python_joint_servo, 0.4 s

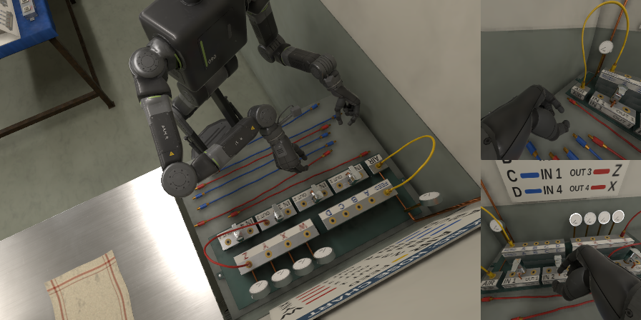R joints 70 35 -87 121 19 -91 143, 489 -81 178, 45 43 -78, 70 -72 1, 7, tips 16 30 124, 15 62 125, 7 43 73, -10 40 65, -21 39 59. L joints 7 12 -8 116 7 -66 60, 500 177 102, 38 -51 -77, -83 -55 -4, 8, tips 16 -31 124, 16 -63 125, 6 -44 73, -10 -40 66, -21 -39 59. Torso joints 390. Base. Camera 595 -443 1076, -29 24 -93, 76 65 -7
right.servo_j([1.219, 0.619, -1.526, 2.104, 0.340, -1.591, 2.491])
right.gripper.move(0.007)
right.move_thumb(0.016, 0.030, 0.124)
right.move_index(0.015, 0.062, 0.125)
right.move_middle(0.007, 0.043, 0.073)
right.move_ring(-0.010, 0.040, 0.065)
right.move_little(-0.021, 0.039, 0.059)
left.servo_j([0.116, 0.210, -0.133, 2.016, 0.131, -1.155, 1.043])
left.gripper.move(0.008)
left.move_thumb(0.016, -0.031, 0.124)
left.move_index(0.016, -0.063, 0.125)
left.move_middle(0.006, -0.044, 0.073)
left.move_ring(-0.010, -0.040, 0.066)
left.move_little(-0.021, -0.039, 0.059)
torso.move(0.390)
base.move(0.000, 0.000, 0.000)

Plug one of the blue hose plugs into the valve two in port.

right.servo_j([1.271, 0.739, -1.599, 2.193, 0.487, -1.663, 2.297])
right.gripper.move(0.010)
right.move_thumb(0.015, 0.029, 0.124)
right.move_index(0.014, 0.065, 0.126)
right.move_middle(0.006, 0.043, 0.075)
right.move_ring(-0.010, 0.040, 0.067)
right.move_little(-0.021, 0.039, 0.060)
left.servo_j([0.186, 0.257, -0.267, 1.995, 0.036, -1.236, 0.922])
left.gripper.move(0.010)
left.move_thumb(0.015, -0.029, 0.125)
left.move_index(0.015, -0.065, 0.126)
left.move_middle(0.006, -0.044, 0.074)
left.move_ring(-0.010, -0.041, 0.066)
left.move_little(-0.021, -0.039, 0.060)
torso.move(0.391)
